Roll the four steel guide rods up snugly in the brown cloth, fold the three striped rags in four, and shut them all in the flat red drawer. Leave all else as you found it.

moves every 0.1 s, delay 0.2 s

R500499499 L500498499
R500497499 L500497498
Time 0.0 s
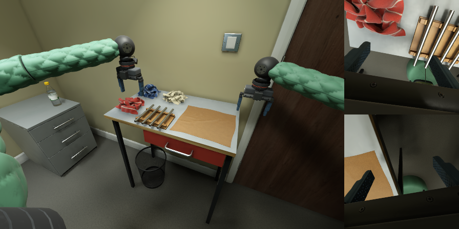C534 R595599395500600500591500458110e658559285 L446581413500600500591500458110e344544340 E524533

R501493499e496497504 L501493498e504494504
R501487498e497491504 L501487499e504488505
R501481498e496486504 L500481499e504482505
R500477498e496482505 L500477498e504478504
R500474499e495481505 L500473498e505479505
R500474499e495482505 L501473499e505479505
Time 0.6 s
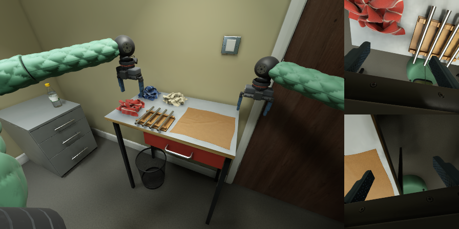C534 R596599394500600500591500458110e658558285 L446581413500600500591500458110e343543340 E524533

R500477499e496483505 L501477499e505480505
R501482499e496486505 L501481499e504483505
R501480499e496484505 L500480499e504481505
R500476499e496480505 L500476499e504477504
R500478498e496482505 L500477498e504478504
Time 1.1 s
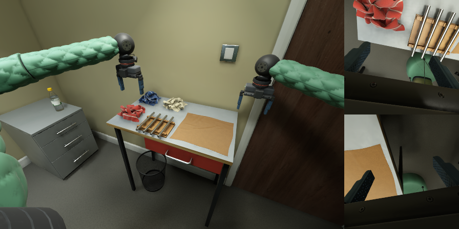C534 R596597395500600500591500458110e658557285 L446579413500600500591500458110e344542341 E524533

R500481498e496485505 L501480498e504481505
R501478499e496483505 L501478499e504480505
R501478499e496481505 L501478499e505478505
R500480498e496484505 L500479498e504480504
R500481498e496485505 L500480498e504481505
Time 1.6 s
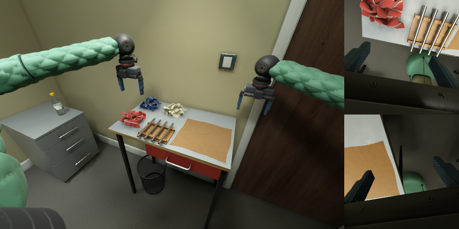C534 R595597394500600500591500458110e658557285 L446579413500600500591500458110e344542340 E524533

R500478499e496483505 L500479498e505479505
R501479499e496483505 L501479499e505480505
R501482498e496487505 L501481498e505483505
R501484498e496488505 L501483498e504485505
R500480499e495485506 L500479499e504482505
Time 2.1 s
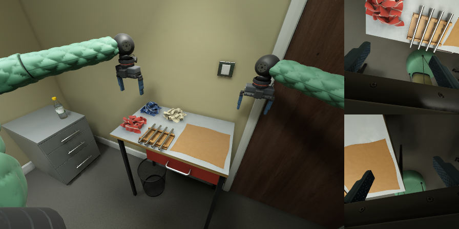C534 R596596394500600500591500458110e658557285 L446579413500600500591500458110e344542340 E524533

R500478499e495483506 L500478499e505479505
R500481498e495485505 L501481498e505481505
R501485498e496488505 L501484498e504484505
R501488499e496489505 L501488499e504484505
Re496494505 L500494499e505488505
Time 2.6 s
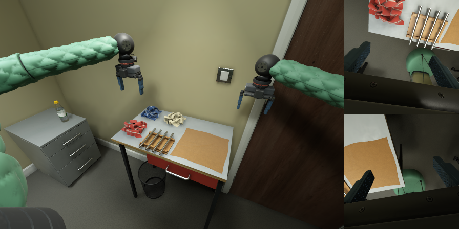C534 R595597394500600500591500458110e658557285 L446579413500600500591500458110e344542340 E524533

L500497498e505495505
Le504502505
hold
hold
hold
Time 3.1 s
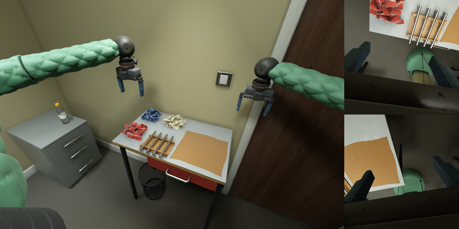C534 R595599394500600500591500458110e658559285 L446581413500600500591500458110e343544340 E524533

L501497498 B500504500
R500498498 B500511500
B500520500
B500528500
B500536500
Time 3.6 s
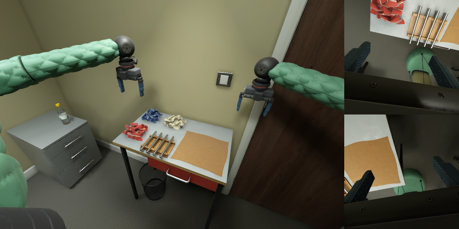C534 R595599394500600500591500458110e655559286 L445581413500600500591500458110e340544341 E524533

B500542500
B500547499
B500549499
B500549500
B500549501
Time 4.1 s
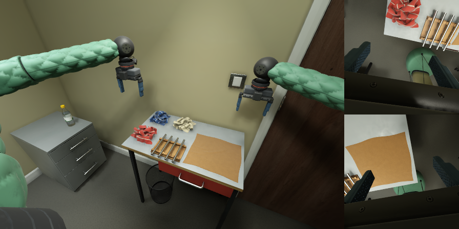C534 R595599394500600500591500458110e656559286 L445581413500600500591500458110e341544341 E524533

B500546500
B500542500
B500535500
B500528501
B500520500
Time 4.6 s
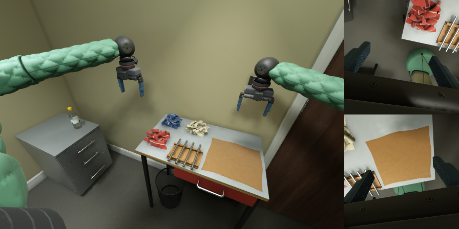C534 R596599394500600500591500458110e658559285 L446581412500600500591500458110e343544340 E524533

B500510500
hold
hold
hold
hold
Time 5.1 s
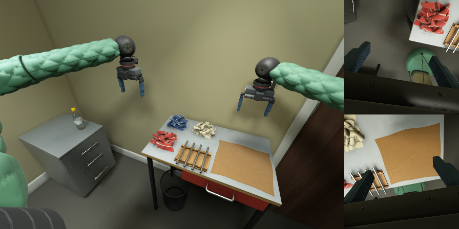C534 R596599394500600500591500458110e659559284 L447581412500600500591500458110e344544340 E524533

hold
hold
hold
hold
hold
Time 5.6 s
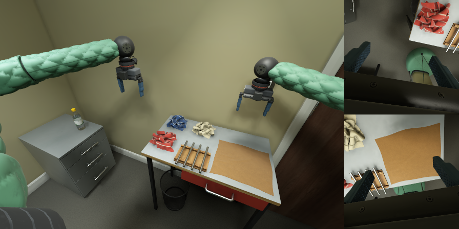C534 R595599394500600500591500458110e658559284 L446581413500600500591500458110e344544340 E524533

hold
E488507
E462520
E432536
E413546
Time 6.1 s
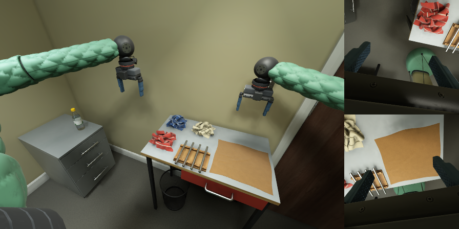C535 R591598397500600500592500461110e657558289 L441581411500600500592500461110e340544336 E523534

E417544
E442531
hold
hold
hold
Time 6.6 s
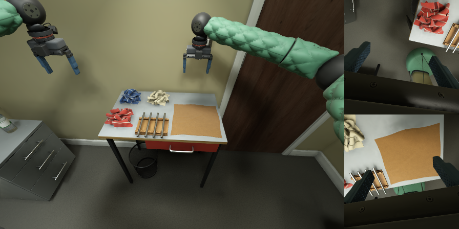C546 R520593421500600500600500497110e621553344 L376576379500600500600500497110e310539272 E501545

hold
hold
hold
R490512486500500500489
R478525474500500500478
R473531469
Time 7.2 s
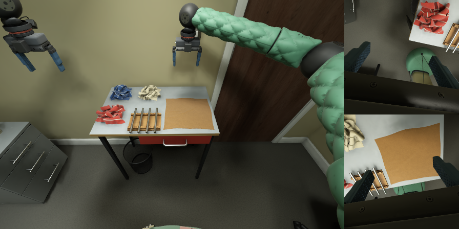C547 R514595419500600500600500500110e618554348 L372575376500600500600500500110e309538268 E500546

R474529470500500500480
R474530470e485518506
R473529470500500501489e484518506
R473530469e483519506
R473531469500500500489e482520506
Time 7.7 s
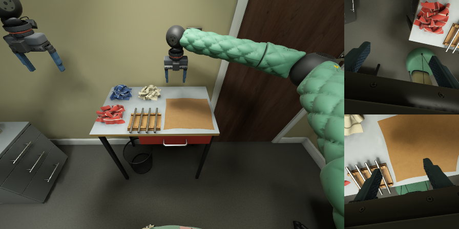C547 R499612404500600500600500500067e614563349 L372575376500600500600500500110e309538268 E500546

R474530469e480521506
R473529470500500500489e479520506
R474529470e480520505
R473531469500500501490e478521505
R474529470e478522504
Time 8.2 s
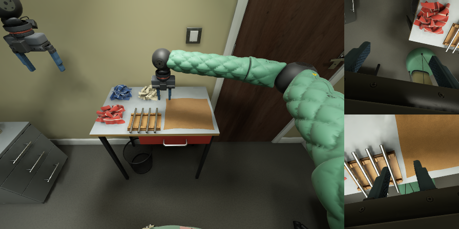C547 R484629388501600500600499500045e605572352 L372575376500600500600500500110e309538268 E500546

R476528472
R485516482
R495505493
hold
hold
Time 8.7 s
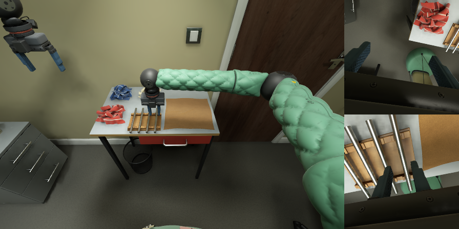C547 R474641377500600500600500500035e599580353 L372575376500600500600500500110e309538268 E500546

hold
hold
R501497499
R501497498
R501497498
R501498499
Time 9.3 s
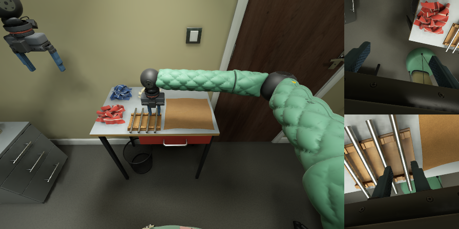C547 R474640377500600500600500500035e599580353 L372575376500600500600500500110e309538268 E500546

hold
hold
R501510498
R502521497
R502526497500501500500
R502523497
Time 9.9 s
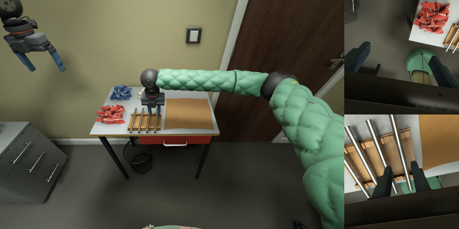C547 R475643377500600500600500500035e599582353 L372575376500600500600500500110e309538268 E500546

R501513498
R501504498
hold
R501498499500500500466
Re495498502
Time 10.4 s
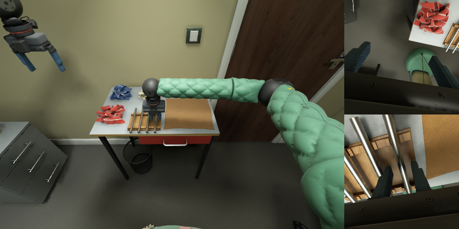C547 R475652376500600500600500499035e599586352 L372575376500600500600500500110e309538268 E500546

hold
hold
hold
hold
R501491499
R502482499
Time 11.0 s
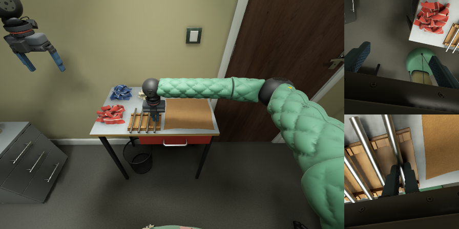C547 R475652376500600500600500499011e599585352 L372575376500600500600500500110e309538268 E500546

R503477500501499500500
R504478501501498500500
R509486503500493500500
R515494506500487500500
R518498508500485500500
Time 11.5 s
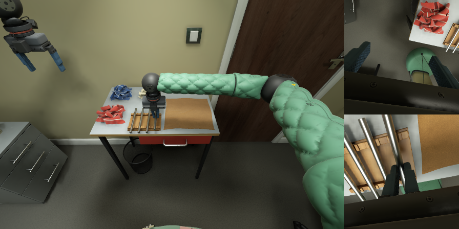C547 R476643377500600501600500501011e601581352 L372575376500600500600500500110e309538268 E500546

R518499508500485500500
R517498508500485500500e509494498
R517498508500484500500
R518497508500484500500
R518498507500484500500
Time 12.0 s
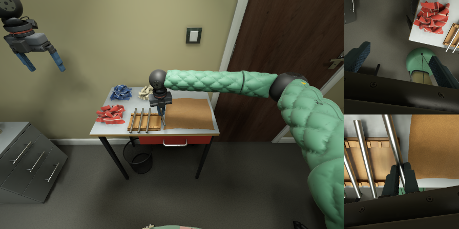C547 R485643381500600500596500529011e608578350 L372575376500600500600500500110e309538268 E500546

R518498508500484500500
R518499508500484500500
R518498508500485500500
R518498508500485500500
R517498508500484500500e506495498
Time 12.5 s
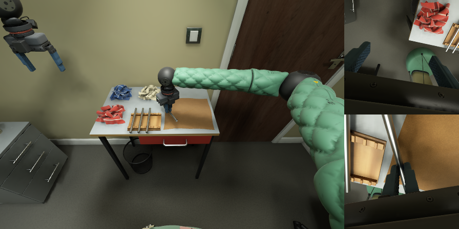C547 R494643386500600500582500557011e615576347 L372575376500600500600500500110e309538268 E500546

R517498507501484500500
R518497508501484500500
R518498507500485500500
R518498508500484500500
R518498508500484500500
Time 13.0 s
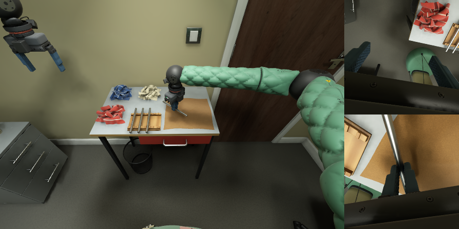C547 R503643391500600501562500578011e621573345 L372575376500600500600500500110e309538268 E500546

R518498508500484500500
R517498508500485500500
R518498508500485500500e505495498
R517499507500485500500
R514504506501486500500
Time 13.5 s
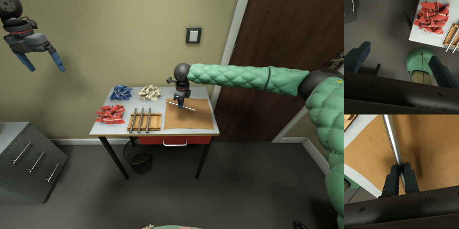C547 R512643395500600500537500593011e627571342 L372575376500600500600500500110e309538268 E500546

R511510505501487500500
R510513504500488499500
R509513504500488500500
R509514504500488500500
R509513504500489500500
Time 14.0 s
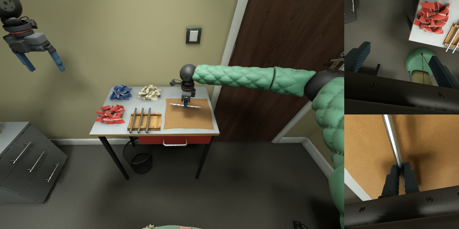C547 R518648399500600500513500599011e629572340 L372575376500600500600500500110e309538268 E500546

R506507502500493500500
hold
hold
hold
hold
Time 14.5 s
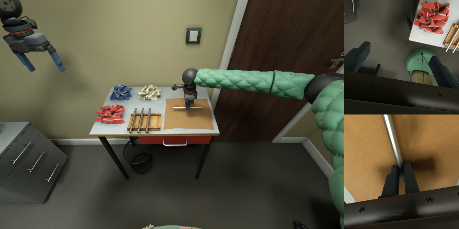C547 R521652400500600500500500600011e630574339 L372575376500600500600500500110e309538268 E500546

R501500499
R501501499
R501502499
R500502499
R500502499
R501501499
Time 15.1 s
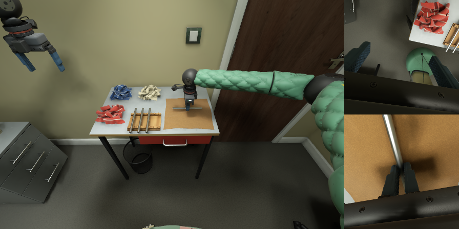C547 R521654400500600500500500600011e630575339 L372575376500600500600500500110e309538268 E500546

R501501499
R501502499
R501502499
R501501499
R501501499
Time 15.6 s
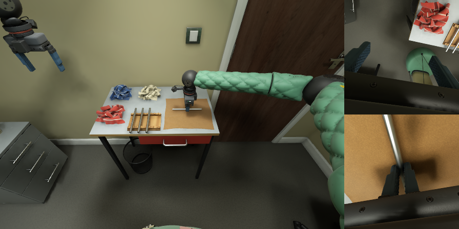C547 R521656400500600500500500600011e629576339 L372575376500600500600500500110e309538268 E500546

R501502499
R501498499
hold
hold
hold
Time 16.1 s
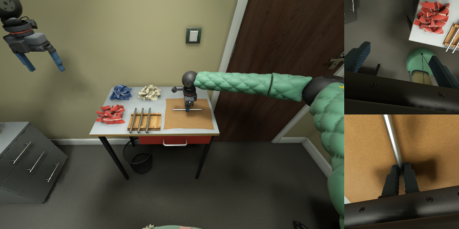C547 R521656401500600500500500600011e629576339 L372575376500600500600500500110e309538268 E500546

hold
hold
R500498499500500500508
hold
R500499499501500500510
R501499499501500500509
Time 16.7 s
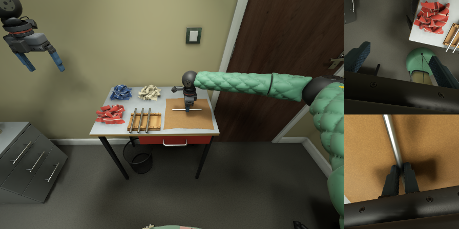C547 R521656400500600500500500600011e629576339 L372575376500600500600500500110e309538268 E500546

R501498499
R501492499
R501485499
R501480499
R501479499
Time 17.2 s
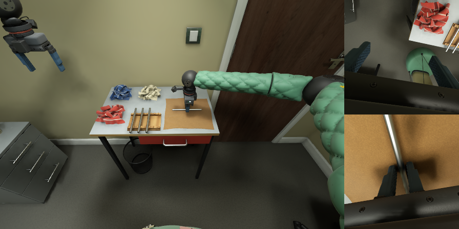C547 R521653400500600501500499600020e630575339 L372575376500600500600500500110e309538268 E500546

R501485499
hold
hold
hold
hold
hold
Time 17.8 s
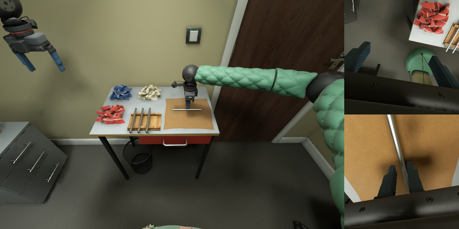C547 R521648400500600501500499600020e630572339 L372575376500600500600500500110e309538268 E500546

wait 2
R493498496500507500503
R484497492500513500500
R480496490500516500500e483502510
R481496491500516500500
R481495491500516501500
R481495491500516501500
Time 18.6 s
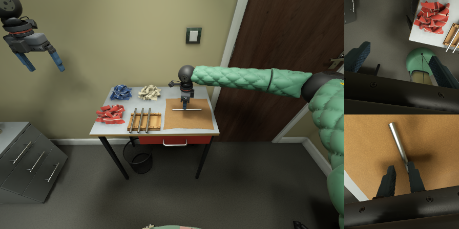C547 R514647398501600501519499598023e626573342 L372575376500600500600500500110e309538268 E500546

R482496491500516500500
R480496490500516500503
R480496491500515500500
R481496491500516500504
R481496491500516501500
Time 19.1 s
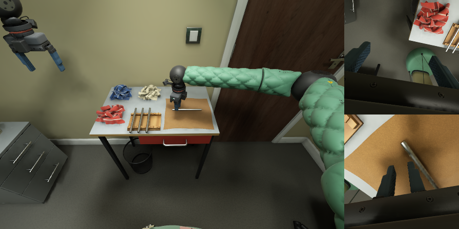C547 R503645393500600500547499588023e619575346 L372575376500600500600500500110e309538268 E500546

R481496491500515501500e482502508
R481496491500515500500e481503508
R480495491500516500500e479505508
R480496490500516500500e481506507
R481496491500516500503e480506507
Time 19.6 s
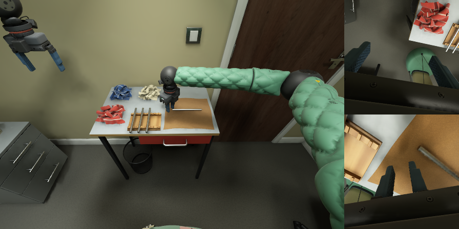C547 R493644389500600500570500571027e611576349 L372575376500600500600500500110e309538268 E500546

R482496491500516500500e482506506
R481495491500516501504e481506506
R480495490500516501500
R481496491500515500500
R480496491500516500500
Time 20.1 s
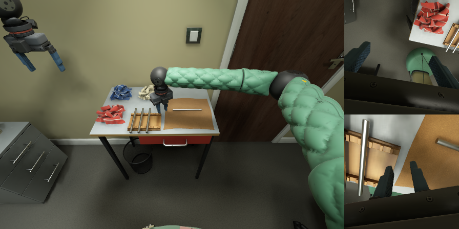C547 R482643385500600500588500547031e603578352 L372575376500600500600500500110e309538268 E500546

R481497491500515500500
R483499490500514500500
R486501491500513500500
R487502492500512501500
R487502492500512501500e484505503
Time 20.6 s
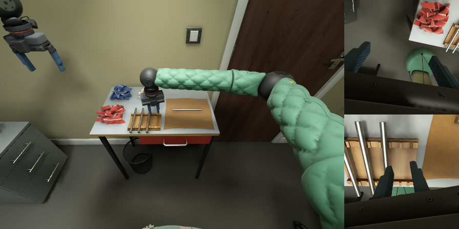C547 R472642380500600500598500520031e595581354 L372575376500600500600500500110e309538268 E500546

R487502491500512500500
R487503491500511500500
R492508494500506500500
R498512498
R502515499
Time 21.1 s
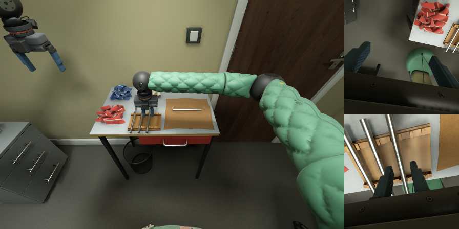C547 R465644376500600500600500500031e589584355 L372575376500600500600500500110e309538268 E500546

R502514499
R501508499
hold
hold
R501498499500501500469
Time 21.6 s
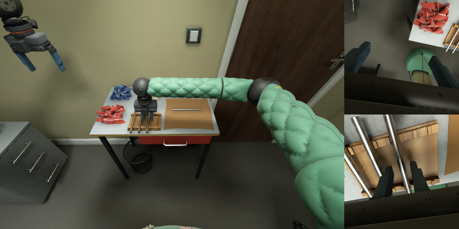C547 R464651376500600500600500499031e589587354 L372575376500600500600500500110e309538268 E500546

hold
hold
hold
hold
hold
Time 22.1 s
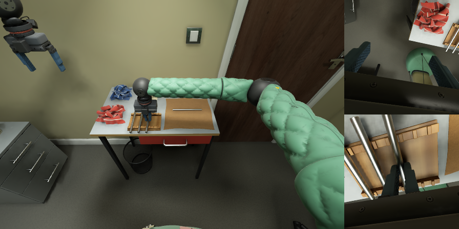C547 R464651376500600500600500498011e589587354 L372575376500600500600500500110e309538268 E500546

R502491499
R503483500
R503478500
R504479501500499500500
R511486505500493500500e505491501
R519494509500487500500e511493499
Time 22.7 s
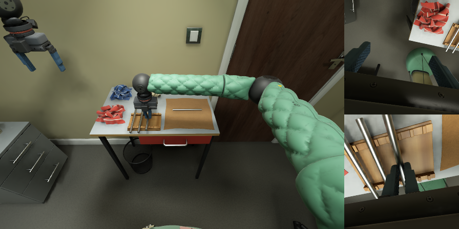C547 R465644377500600500600500499011e590584355 L372575376500600500600500500110e309538268 E500546

R522499510500484500500e515496497
R522499510500484500500e513497497
R522498511501484500500e513496497
R522498511501484500500e512497497
R522498511500484500500e511497497
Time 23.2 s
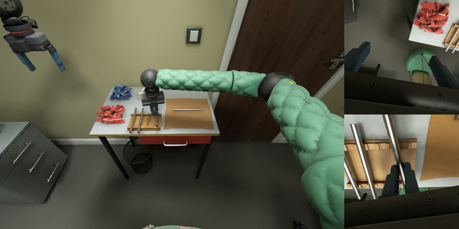C547 R476643382500600500596500526011e599580353 L372575376500600500600500500110e309538268 E500546

R522499510500484500500e510497497
R522499510500485500500e512498496
R522499510500484500500e511499496
R522499511500484500500e512497496
R522498511500485500500
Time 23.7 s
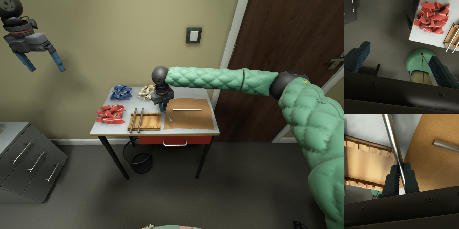C547 R487643388500600500584500554011e608577350 L372575376500600500600500500110e309538268 E500546

R522498511500485500500
R522498510500484500500
R522499510501484500500
R522499511501485500500
R521499511500484500500
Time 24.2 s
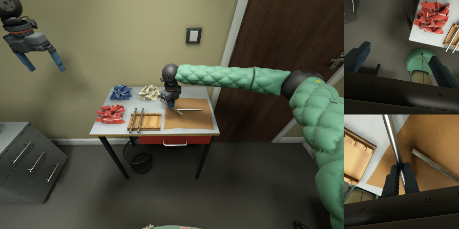C547 R499644395500600500565500576011e616575347 L372575376500600500600500500110e309538268 E500546

R522498511500484500500
R522498510500484500500e507496497
R522499510500484500500e507496497
R523499511500484500500e508498496
R521500510500485500500e506499497
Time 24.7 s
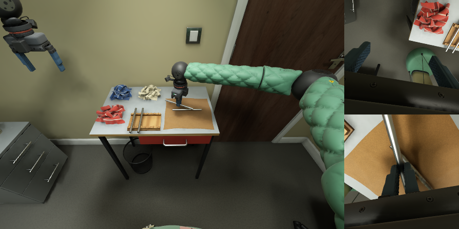C547 R510644401500600500539500592011e623573344 L372575376500600500600500500110e309538268 E500546

R517502508501486500500
R511506505501488500500
R509509504500488500500
R509510503500488500500
R510509503500488500500
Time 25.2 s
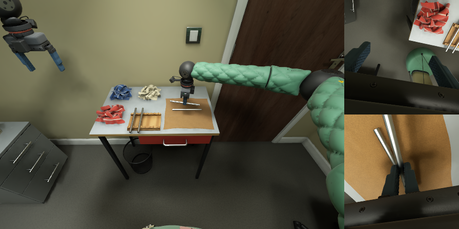C547 R518647405500600500515500599011e626572342 L372575376500600500600500500110e309538268 E500546

R509509503500489500500
R506508502500493500500
R502507500
R500507499
R500507499
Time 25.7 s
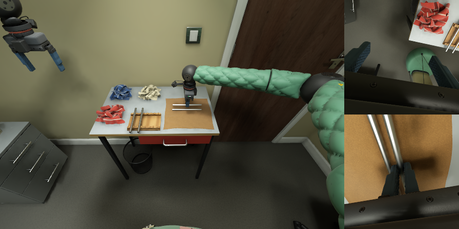C547 R521652407500600500499500600011e627575341 L372575376500600500600500500110e309538268 E500546

R501504499
R501501499
hold
R501499499
hold
